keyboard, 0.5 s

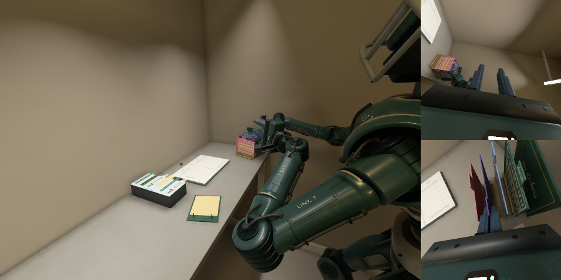R 268 397 1133, -46 75 48, 76 6 64, 2. L 172 193 724, -37 -13 92, 7 -99 -12, 30. Base. Camera 510, -2 31 95, 100 5 0

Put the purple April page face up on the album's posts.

R> d3 r51 w3 x2 L> d1 f3 w5
